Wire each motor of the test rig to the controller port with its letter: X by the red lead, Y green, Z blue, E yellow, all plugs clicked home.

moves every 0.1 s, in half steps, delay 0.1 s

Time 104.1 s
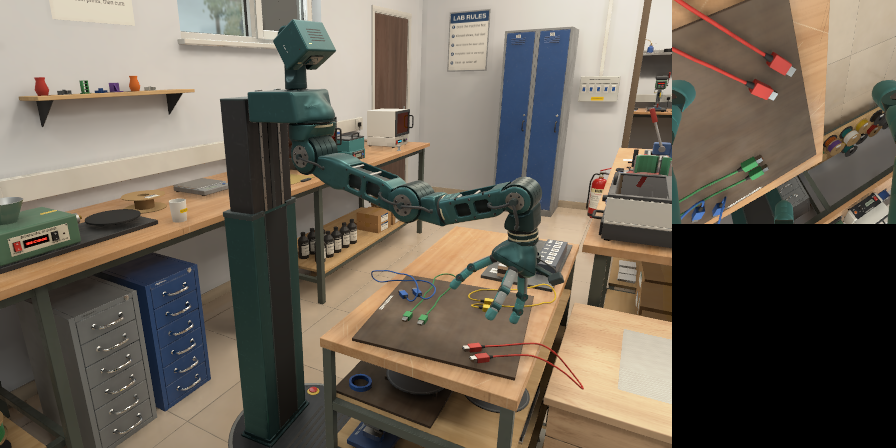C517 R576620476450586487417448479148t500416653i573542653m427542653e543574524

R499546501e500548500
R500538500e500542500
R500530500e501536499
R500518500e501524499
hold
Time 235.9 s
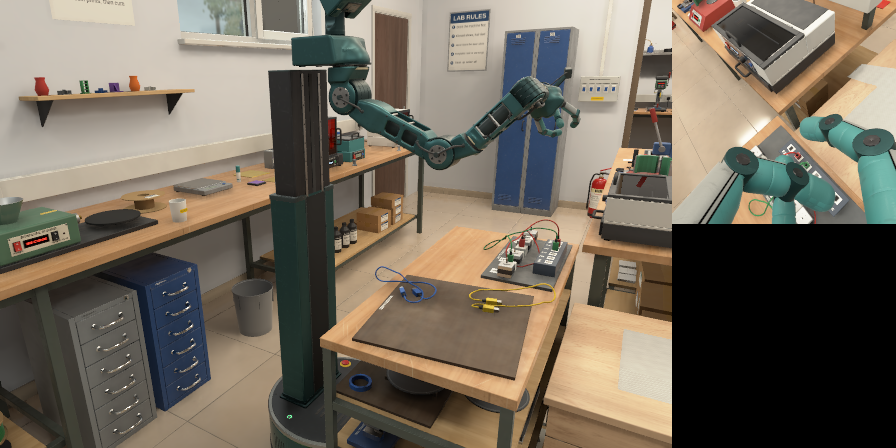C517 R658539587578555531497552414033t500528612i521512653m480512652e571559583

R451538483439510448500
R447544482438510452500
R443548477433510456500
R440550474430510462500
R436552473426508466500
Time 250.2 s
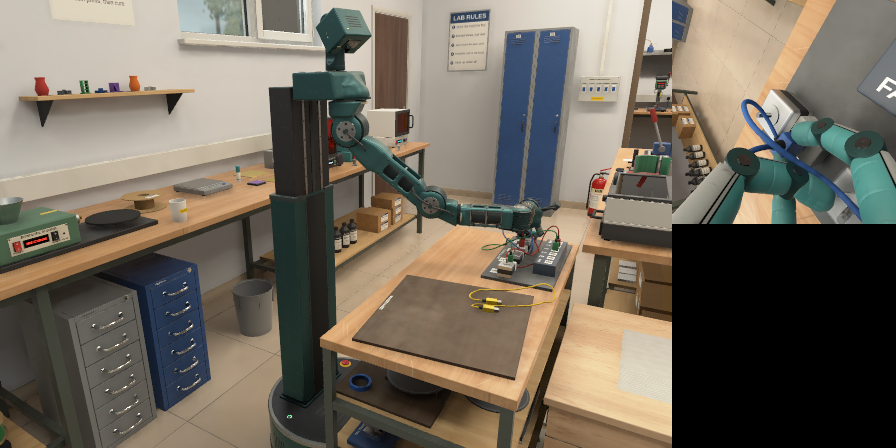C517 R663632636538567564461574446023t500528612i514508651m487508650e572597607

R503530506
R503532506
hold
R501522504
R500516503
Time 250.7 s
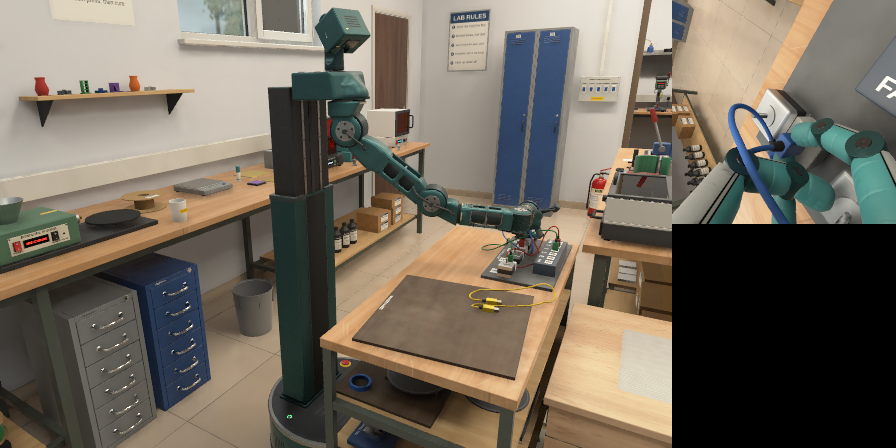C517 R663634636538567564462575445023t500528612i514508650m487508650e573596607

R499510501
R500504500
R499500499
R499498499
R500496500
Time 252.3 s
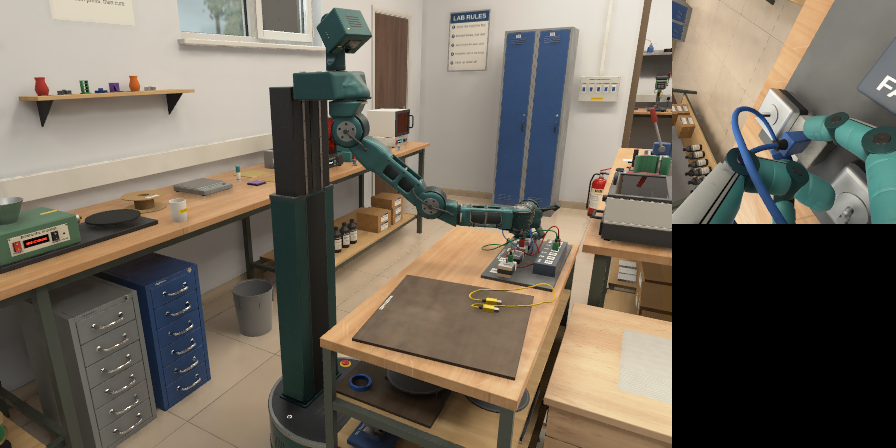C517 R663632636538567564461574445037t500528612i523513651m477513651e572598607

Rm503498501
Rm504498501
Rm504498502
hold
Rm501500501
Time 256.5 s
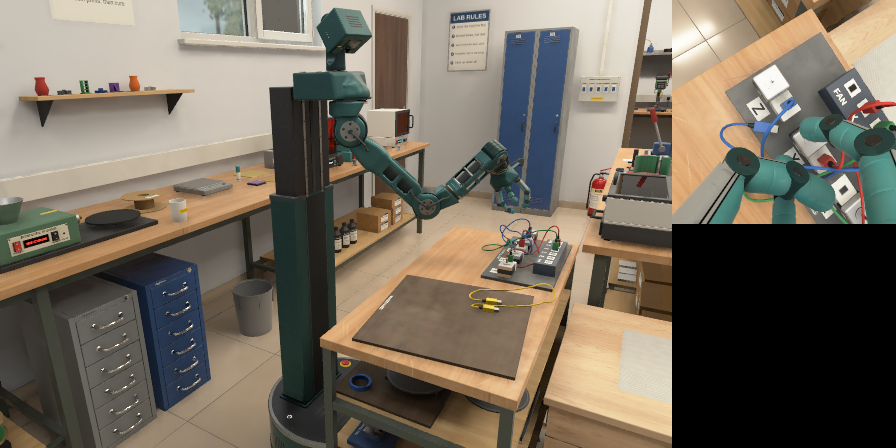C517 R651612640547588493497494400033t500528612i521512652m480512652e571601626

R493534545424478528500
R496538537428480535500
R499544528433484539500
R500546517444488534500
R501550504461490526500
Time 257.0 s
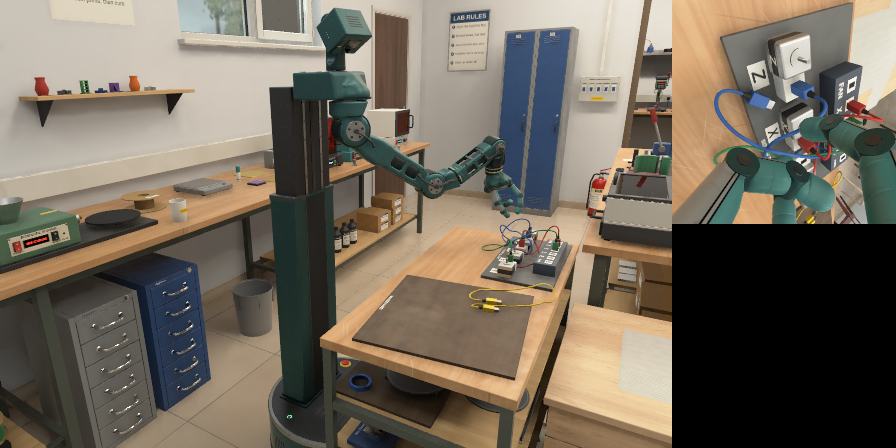C517 R649621647529582450520444420033t500528612i521512652m480512652e577591643

R502546496480494514500
R502534493
R502520496500500500500
hold
hold
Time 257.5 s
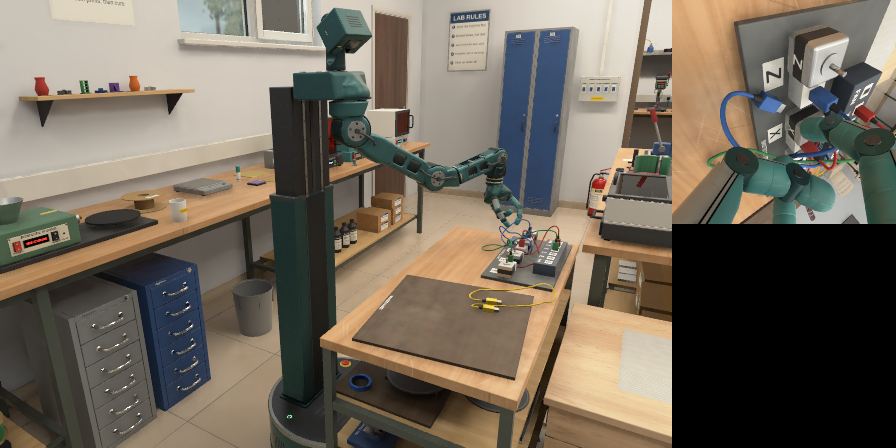C517 R649629647524576440528436429033t500528612i521512652m480512652e579585648

R500500500
hold
R500508497
R503518497500502500500
R504532496
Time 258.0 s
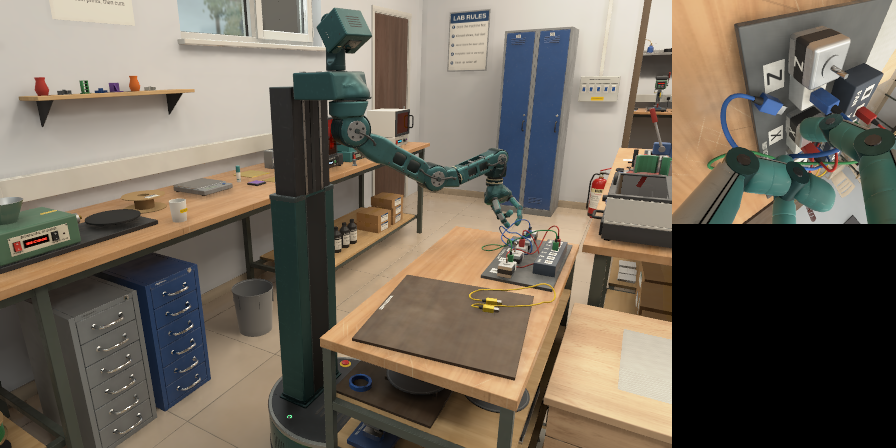C517 R650630646524577440528436429033t500528612i521512652m480512652e579585648

R506544494500504500500
R504550493
R503546494
R502536496
R500526497
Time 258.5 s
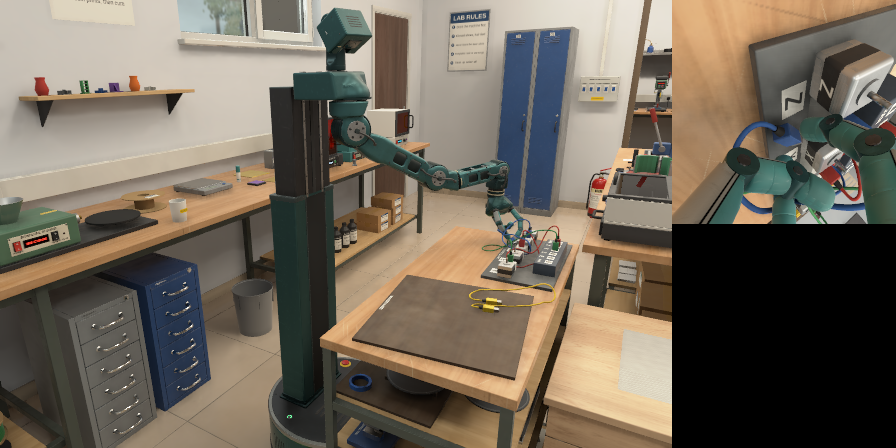C517 R651642645522576439527436428033t500528612i521512652m480512652e580585647

R501514499
hold
R500500500
hold
Ri498499500m502499500
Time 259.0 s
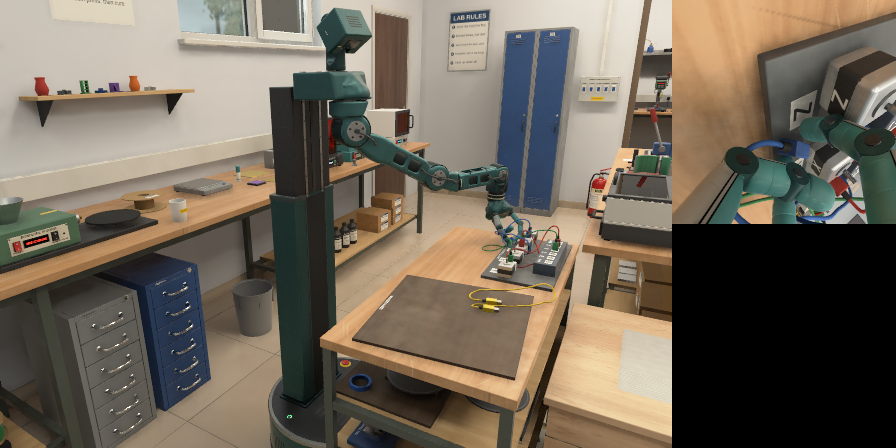C517 R651644645522577440527436428033t500528612i521512652m480512652e580585647

Ri488493497m512493497
Ri487492496m514492496
Ri486492495m514492495
Ri486492493m515491492
Ri485492492m516491491
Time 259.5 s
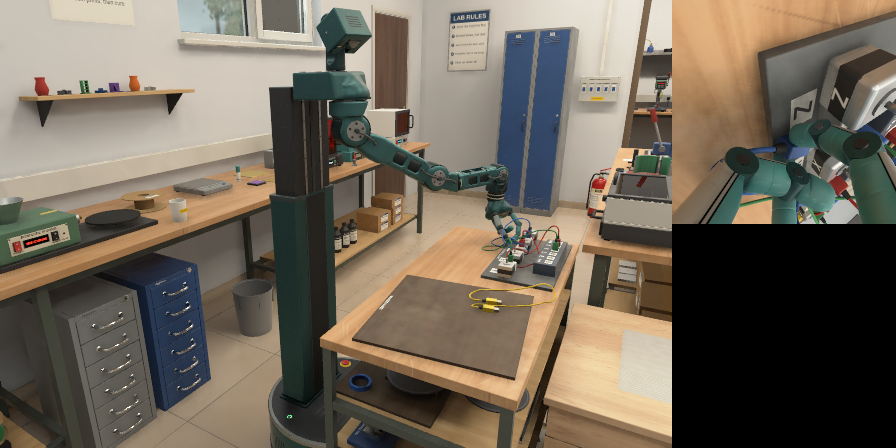C517 R651644645522577440527436428021t500528612i512507651m487508652e580585647

Ri486492493
hold
Ri487493493
hold
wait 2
R500500500501500499500
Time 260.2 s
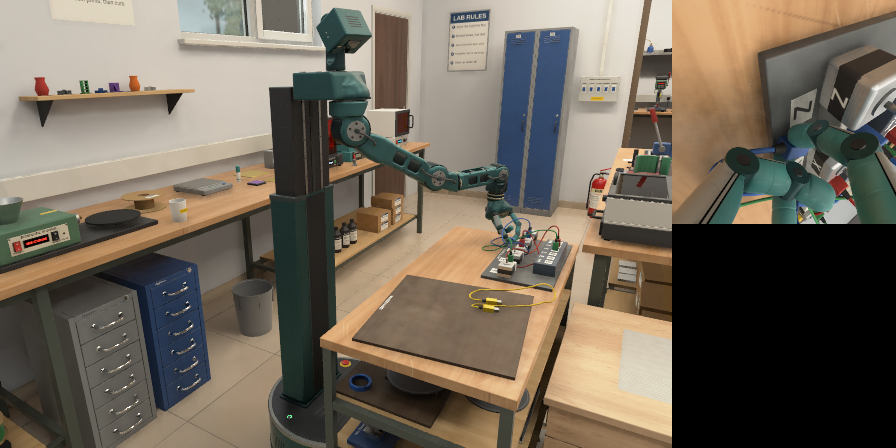C517 R651644645522577440527436428021t500528612i511506651m487508651e580585647

R497496506505500487500
R494486511508498476500
R490472518511496462500
R487460521514494454500
R484448524511488451500
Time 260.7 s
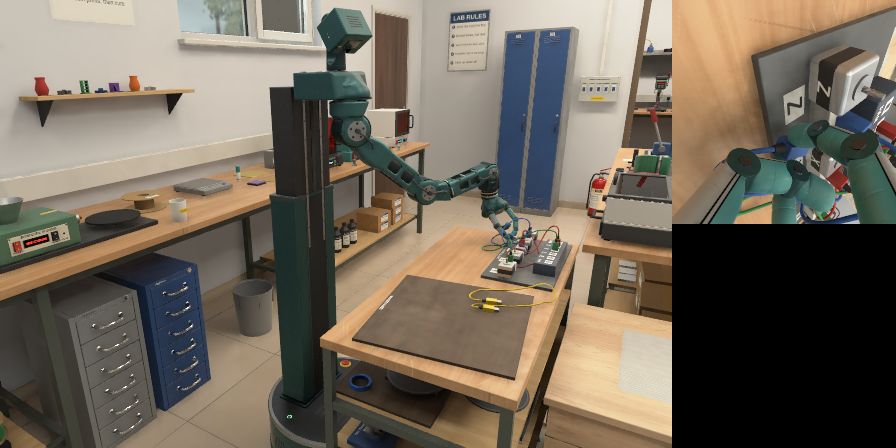C517 R650639648542574447513437423021t500528612i511507651m487507651e567601645

R487436524505480451500
R488434520491468453500
R491444511476458457500
R494452503461452462500
R497456494453452465500
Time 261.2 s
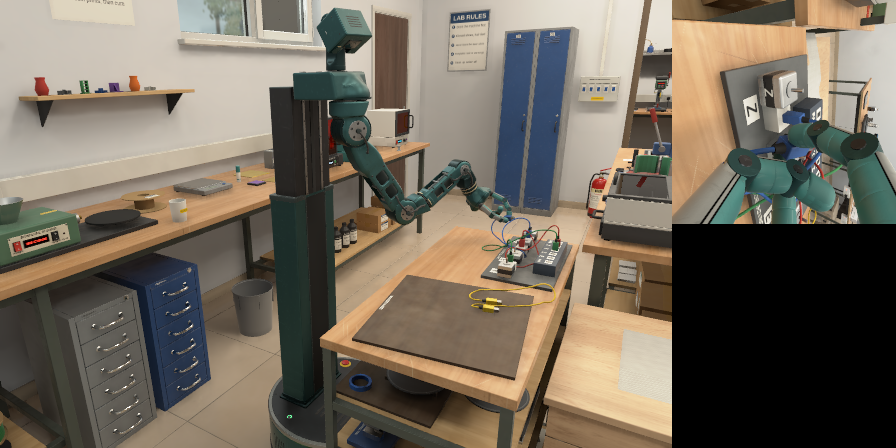C517 R648624653576549459509429431020t500528612i511507651m487508652e553613642

R500458486447456468500
R505462476441460470500
R506464469437464474500
R508468462434466480500
R510470458432470484500
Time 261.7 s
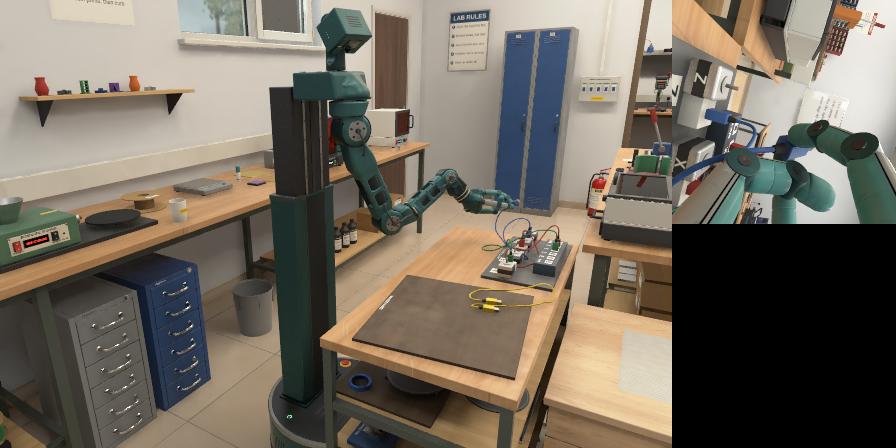C517 R649612647598508480504402483021t500528612i511507651m487507651e539621635

R511474456430474487500
R511476456430476490500
R510478455428478494500
R510480455428482497500
R511484454425484500500
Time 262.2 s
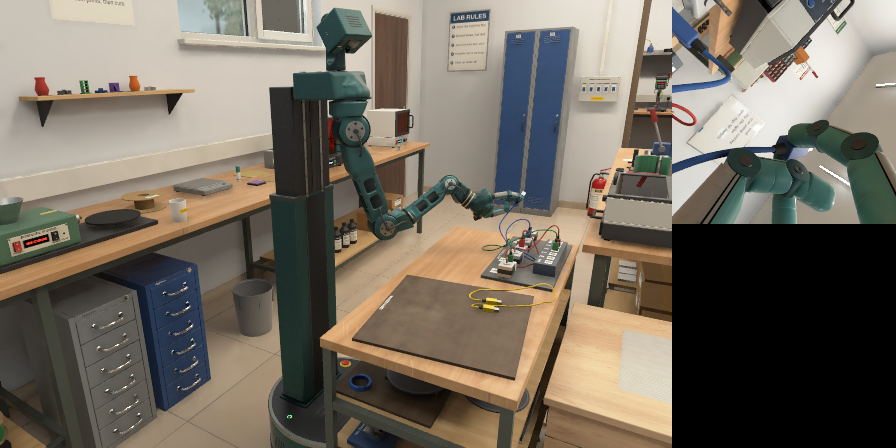C517 R652606636600494501494410544020t500528612i511507651m487507651e536623630

R512486455425486502500
R512488455425488505500
R512490455425490508500
R511492454425492511500
R511496454426494512500
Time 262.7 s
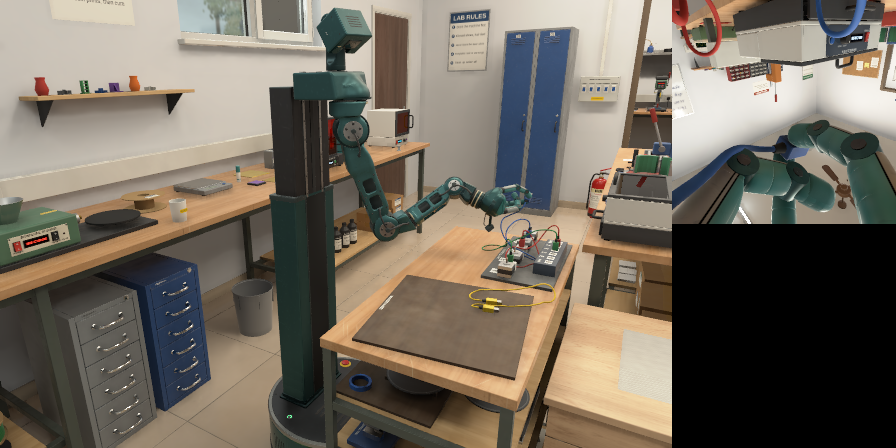C517 R655603625599505514490456589020t500528612i511507651m487507651e538622627

R511498456426494515500
R511500459427496519500
R510502458429496521500
R511502459427498522500
R511504459429498524500
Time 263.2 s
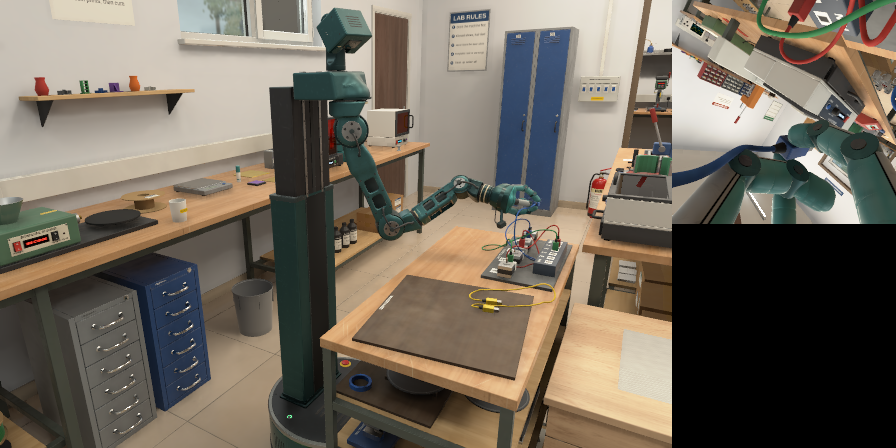C517 R658604615596526509488511599020t500528612i511507651m487507651e541621625

R511502462430500525500
R511502462429500527500
R511502462430500528500
R511504462431500529500
R511506465431502532500
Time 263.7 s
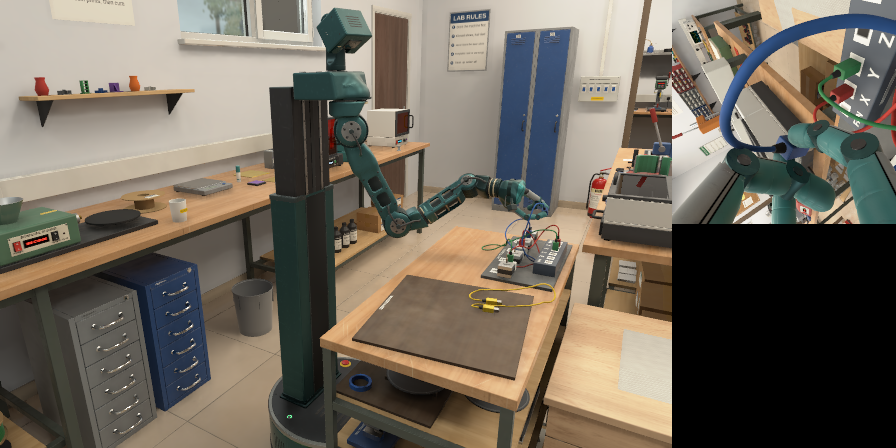C517 R661605603586548483476567570020t500528612i511507651m487507651e548618625

R511510465433502534500
R512522464444502534500
R514542456462504530500
R511556462481504526500
R505562476492504521500
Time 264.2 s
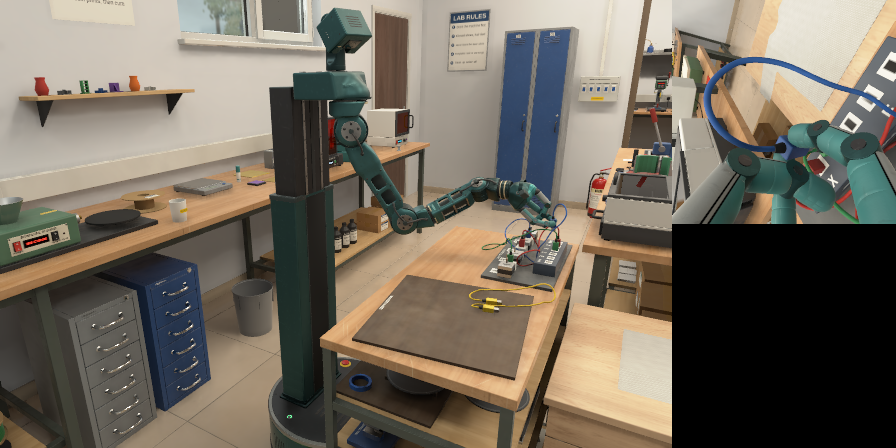C517 R663612593572557459458581540020t500528612i511507651m487507651e552616624

R502550490498502516500
R501536499501500510500
R501518501
R499508501
R497502500499500501500
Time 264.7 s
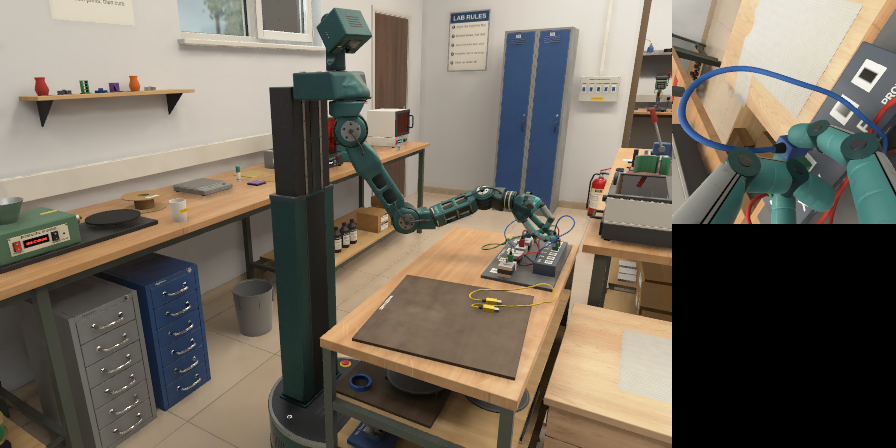C517 R664622591565563458450577539020t500528612i511507651m487507651e553615624

hold
hold
hold
R501508499501502499500
R503518497500504497500
R501520499499504499500
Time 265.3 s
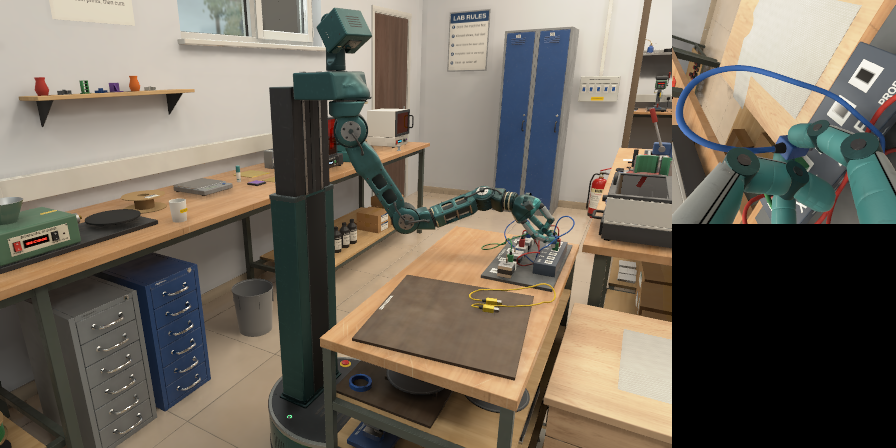C517 R664623591565563457451578540020t500528612i511507651m487507651e553615624

R501516499499504499500
R500514500
R500514500
R500514500
R500514497
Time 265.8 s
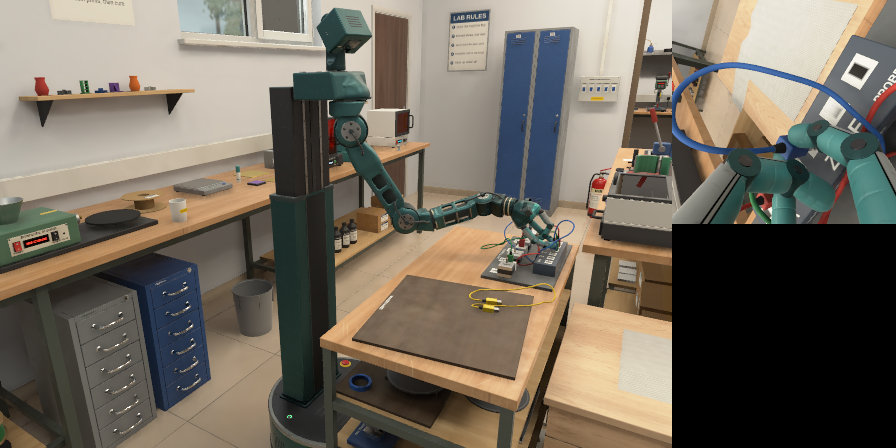C517 R664627591564562455452578540020t500528612i511507651m487507651e553615624

R501514499
R501512499
R501512499
hold
hold
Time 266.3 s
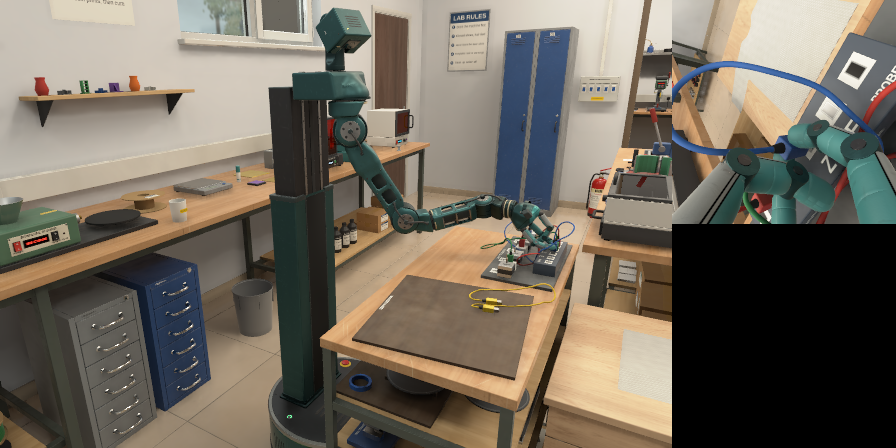C517 R664628591565562455453579540020t500528612i511506651m487507651e553615624

hold
R501518499
R503524497
R506528497
R504526496
R504530496
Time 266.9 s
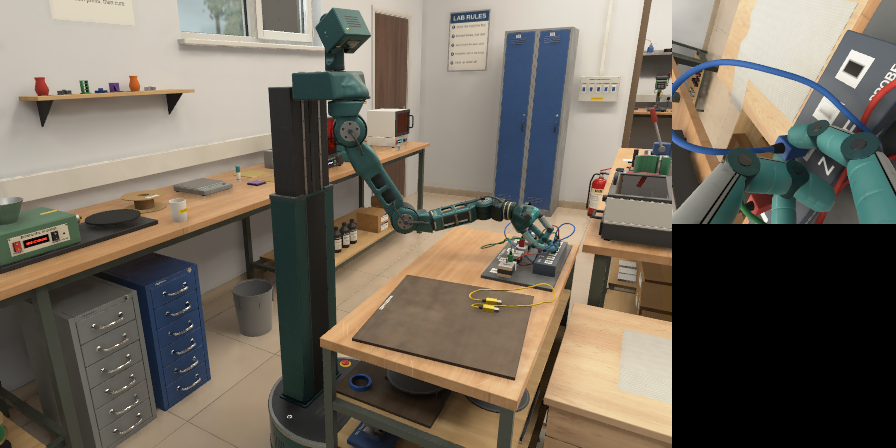C517 R664630591565561455453579540020t500528612i511506650m487507651e553615624

R506532497
R506530497
Rt500500498
R503516497
R503508497
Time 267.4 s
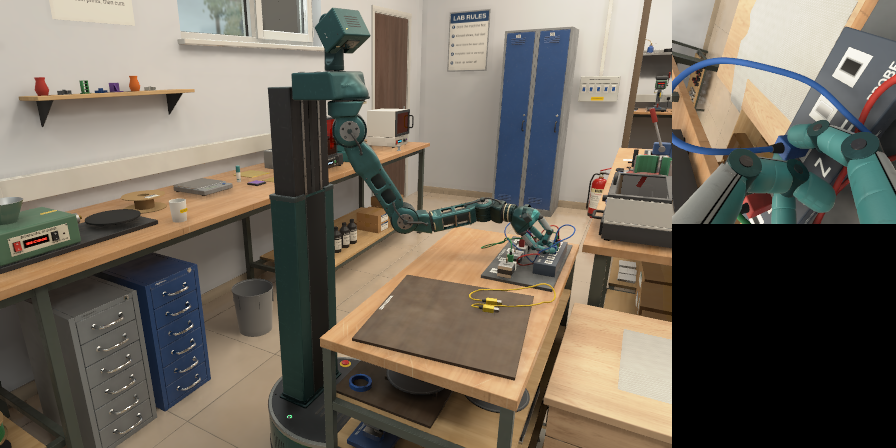C517 R664631591565561456453579540020t500528611i511506650m488507651e553615624

R501502499
R501498499
R500496500
R500494500
R500494500t500500502
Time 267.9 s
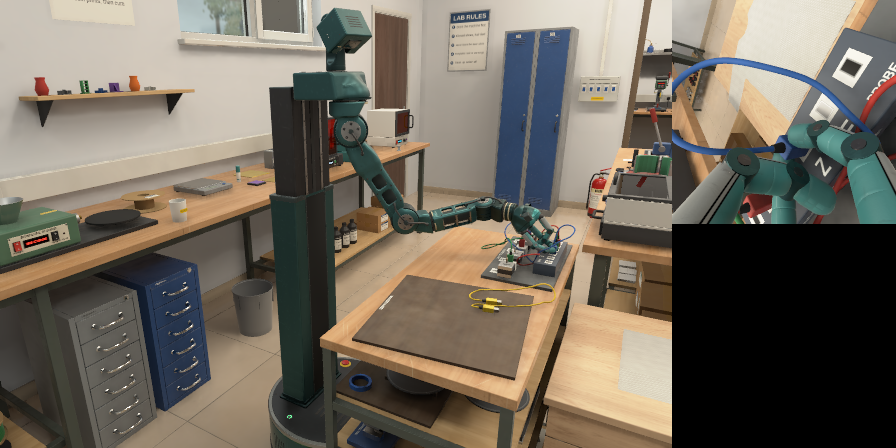C517 R664631591564562456452578540020t500528610i511507651m487507652e553615624

hold
Rt500500499
hold
Ri504502499m501500500
Ri508505499
Rt500500501i508505499
Ri508505498
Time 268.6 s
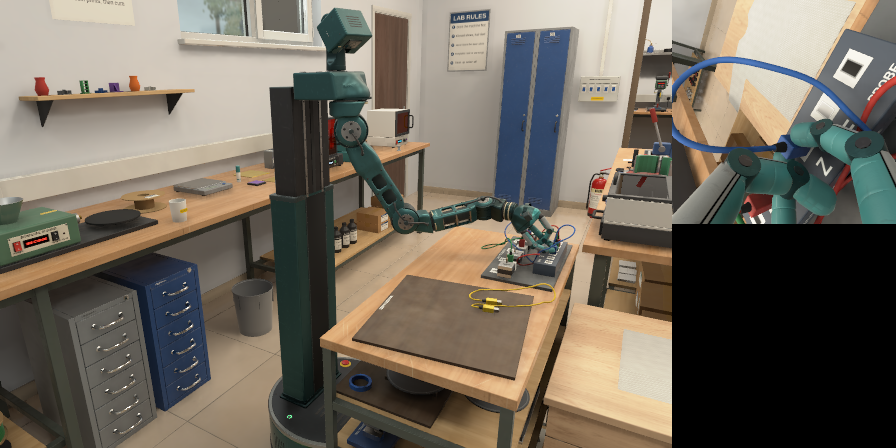C517 R664630591564562455452578540025t500528610i516509650m486508652e553615624

Rt500500502i506503500m503499498
Ri502501501m503498497
Rm504498496
Rm504498497
Rm504498498
Rm504498499
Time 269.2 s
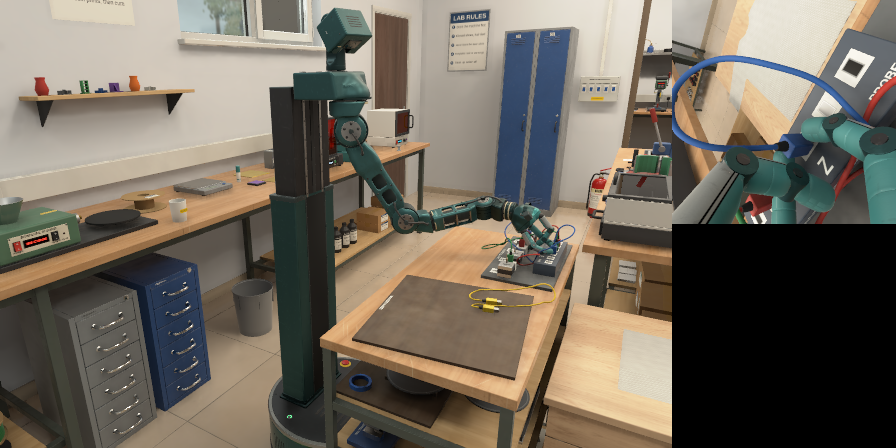C517 R664630591564562456452578540028t500528612i522512650m487507651e553615624

Rm504498500
Rm504498501
Rm504498501
Rm503498500
R497500500
R493498504m502499497
R490490507m500500497
R484478510m497502498
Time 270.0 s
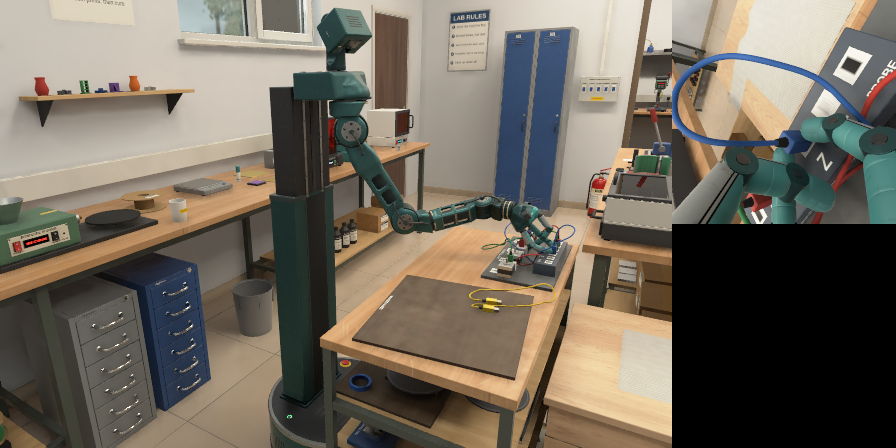C517 R663629592564562456452578540028t500528612i522512650m488507652e552615624

R474456511m497502497
R469442513m498501499
R463432510i499500501m500500501
R460430508i499499502m501500503
R456434498
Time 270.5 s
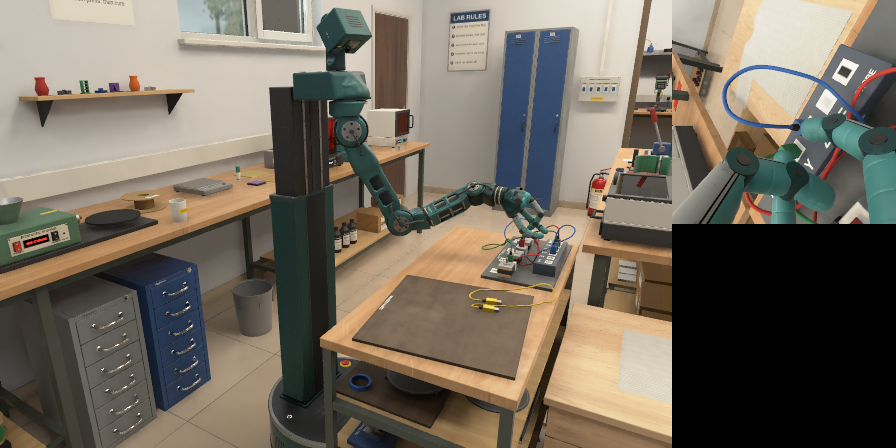C517 R656616594565562455452578540030t500528612i521512651m485508651e549617625

R456444492
R465458489
R478474491
R490488496
hold
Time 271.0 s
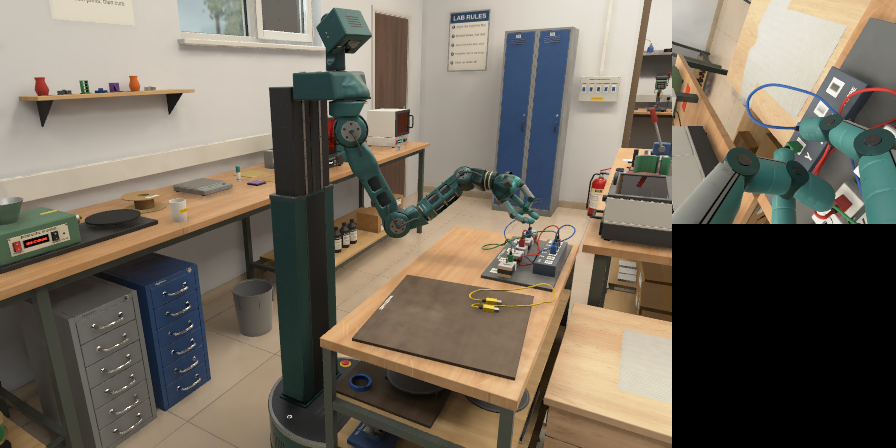C517 R648605592564562455452578540028t500528612i520512652m486508652e546618625

hold
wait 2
R500496500
R500484500e500482500
R500466500e497464500
R500452500e500452500
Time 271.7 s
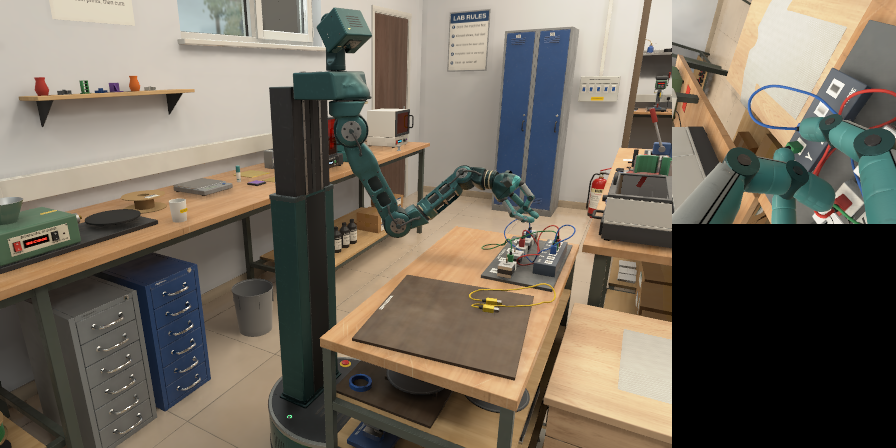C517 R648602592564562455452578540028t500528612i520512652m486508652e546615625

R499446499e503452500
R500444500e506452500
R500452500e501454501
R500456500e500456500
R500460500e497458500
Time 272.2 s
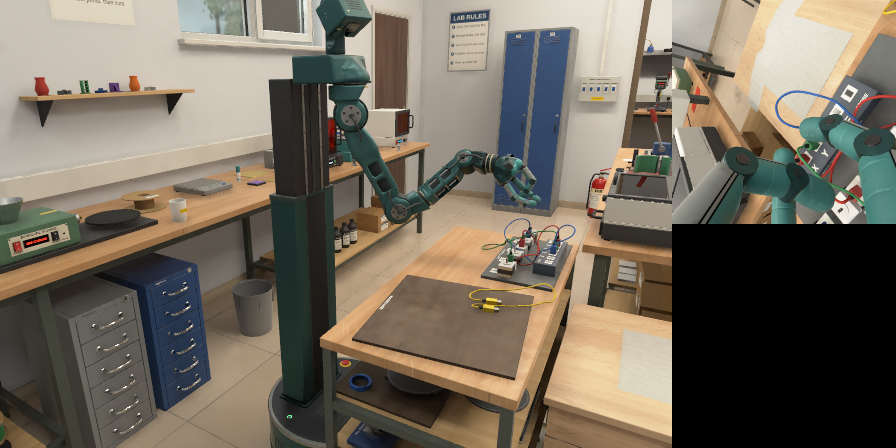C517 R647591592564562455452578540028t500528612i520512652m486508652e547605625

R500472500e494462500
hold
hold
hold
hold
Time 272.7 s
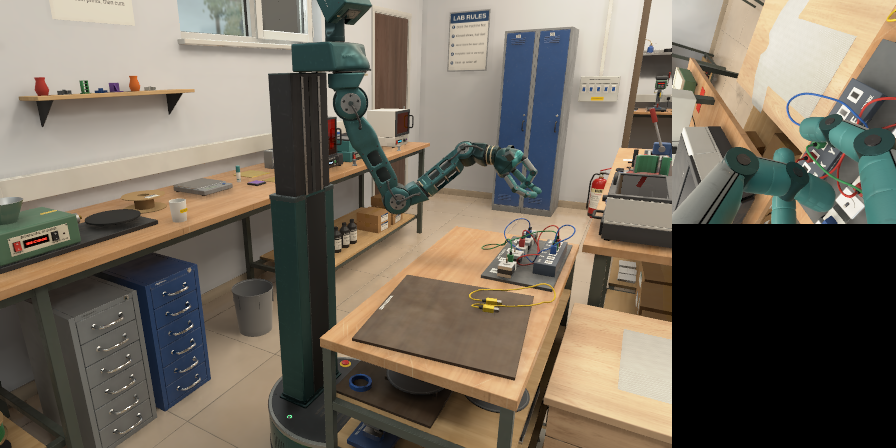C517 R647585592564562455452578540028t500528612i520512652m486508652e546598625

hold
R493504493504506493500
R483510483510512485500
R467522465521522469500
R454528452532530456500
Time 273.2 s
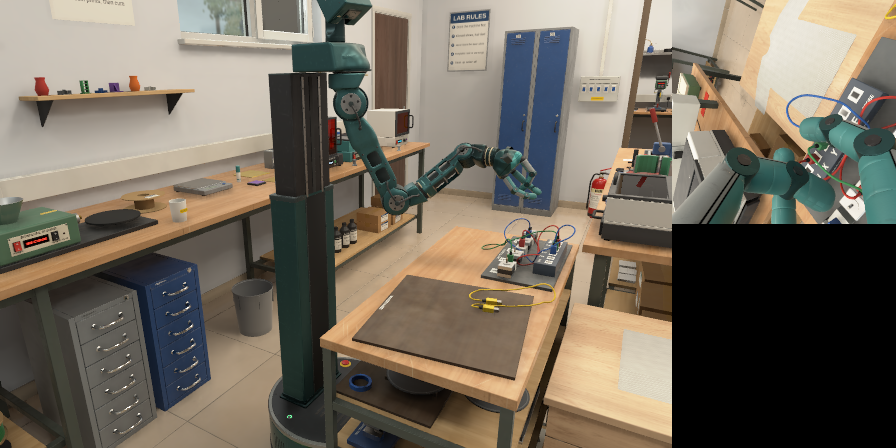C517 R646586590566560455460579546028t500528612i520512652m486508652e542600624

R443534441541536447500
R441534438545538443500
R441536435548536443500
R441536435552534445500
R441534435555532448500
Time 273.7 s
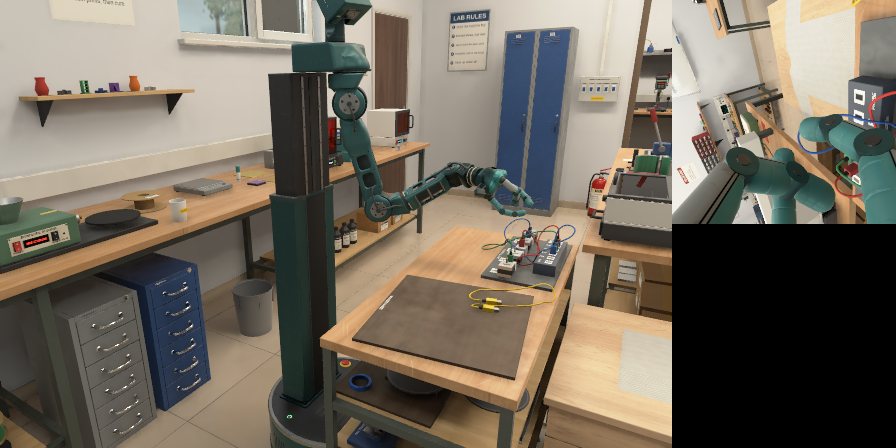C517 R633594576576546453508564576028t500528612i520512652m486508652e530604623

R439534433559530452500
R439532433562530455500
R438530432566530459500
R439532433569530465500
R439532433570528469500
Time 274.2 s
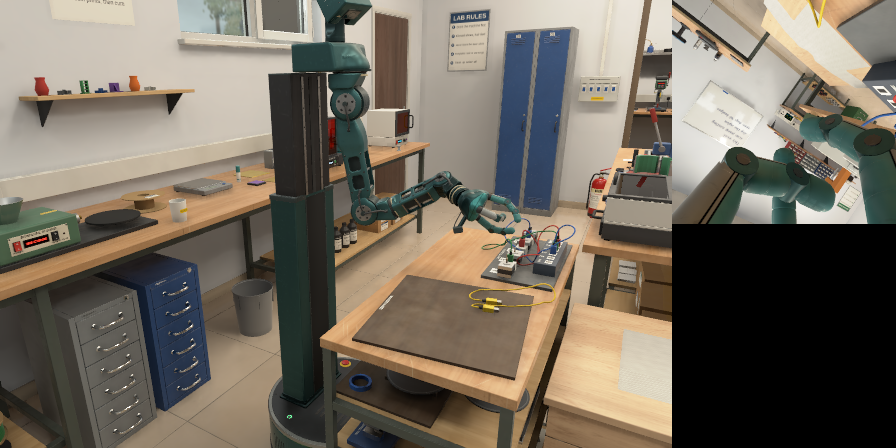C517 R616603557581538454550499587028t500528612i520512652m486508652e520606620

R441530432571530473500
R442530434573530478500
R445532436574532482500
R444536438575534486500
R446538438574536490500
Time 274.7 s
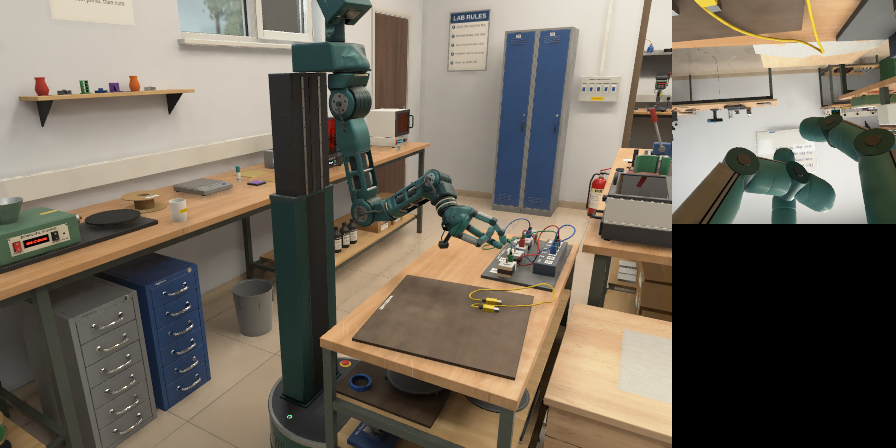C517 R602611542578547459562445556028t500528612i520512652m486508652e523605613

R448538439572538495500
R452540441571540499500
R455542444566538500500
R467546451551530501500
R478546463532520502500
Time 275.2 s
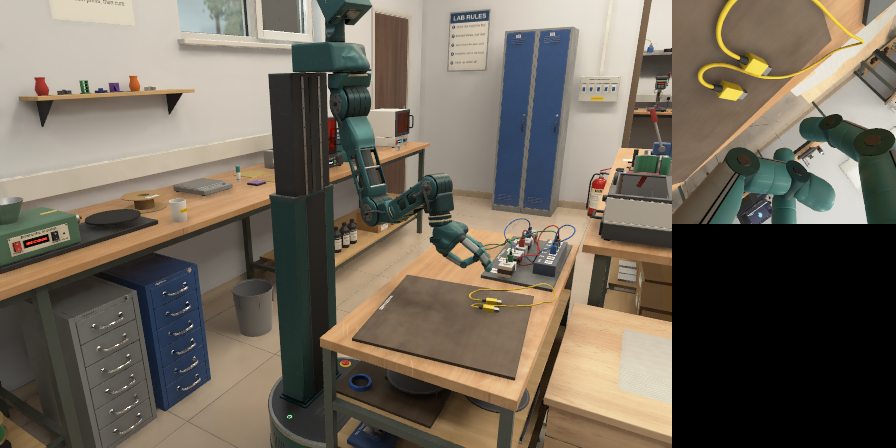C517 R589622527569566470566426491028t500528612i520512652m486508652e529599594

R495538480516510502500
R503526492504504502500
R506514497
R503506500
hold
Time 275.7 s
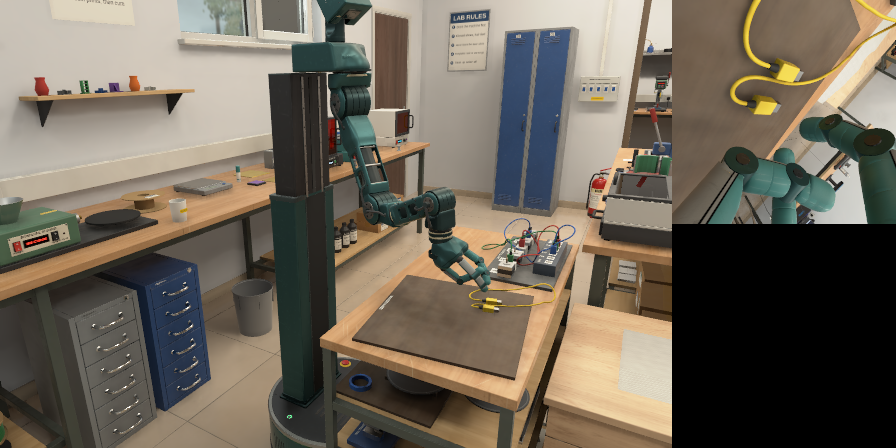C517 R587630522566571473565429473028t500528612i520512652m486508652e530596588

hold
Rm493504500
hold
hold
hold
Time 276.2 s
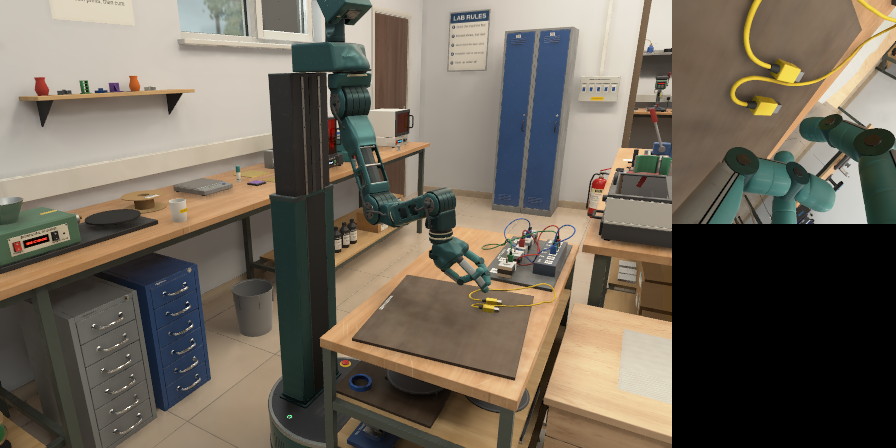C517 R587630522566571473565429473032t500528612i520512652m481511652e530596588

hold
hold
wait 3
R501510499
R503524497500498500500
R503538497499498499500
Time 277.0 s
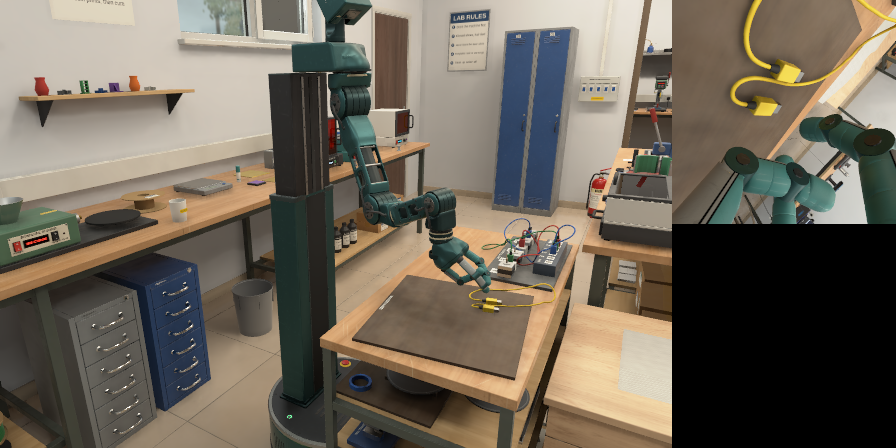C517 R587632521566571473565429474033t500528612i520512652m479512652e530596588

R504546496499498499500
R506548497
R506542497
R503530500
R500518500
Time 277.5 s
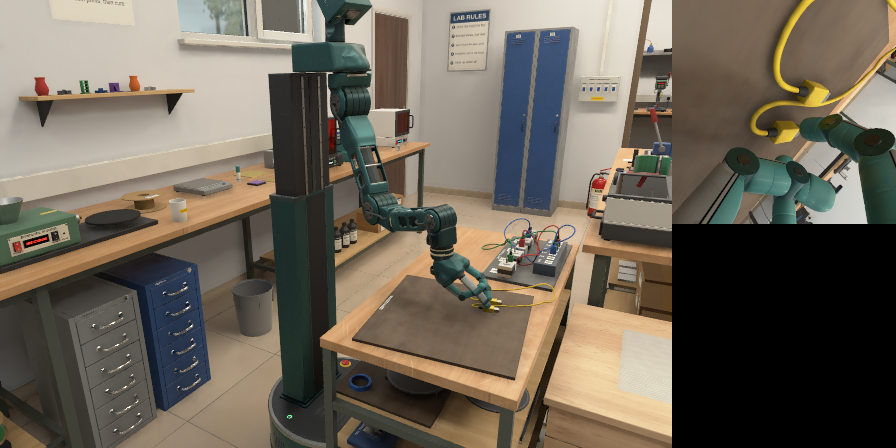C517 R589643521566570474565429475033t500528612i520512652m479512652e530596589

R500510500
hold
hold
hold
Ri491495501m508495500
Ri486492495m515491494
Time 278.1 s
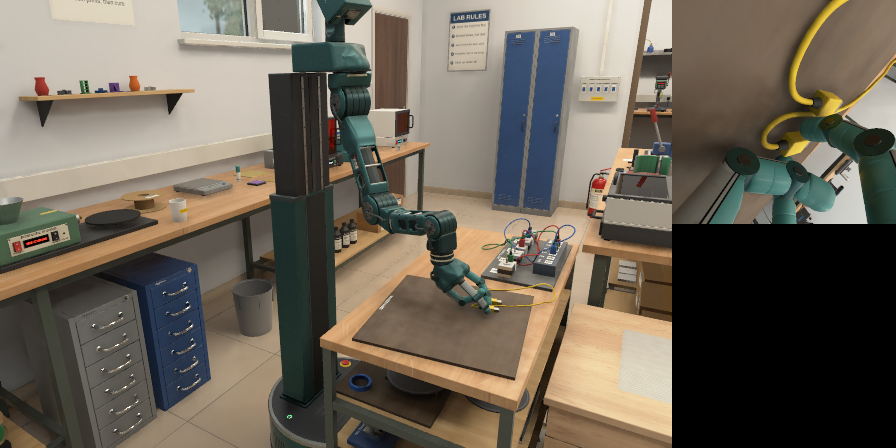C517 R589645521566570474565429475033t500528612i520512652m480512652e530596589

Ri484491493m515491493
Ri483490490m517490490
Ri483490489m517490489
hold
hold
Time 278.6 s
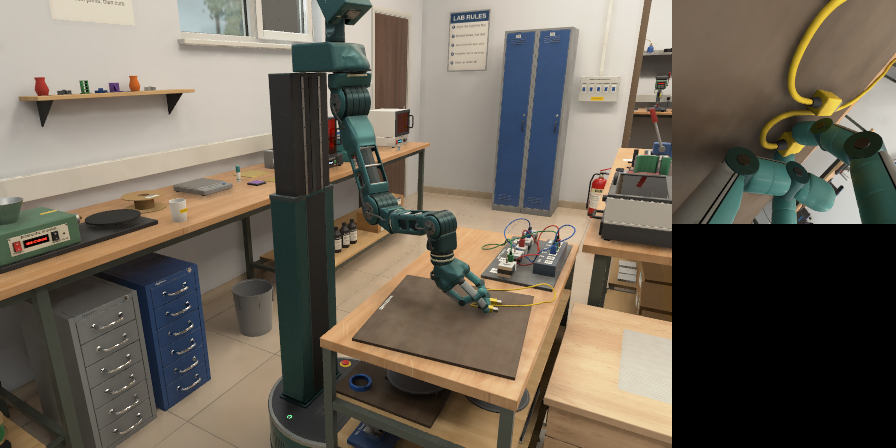C517 R589644521566570474565429475023t500528612i514508652m486508651e530596589

Rm516491490
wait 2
R500484500
R498468504501500499500
R489450527506508492500
R482440553513518485500
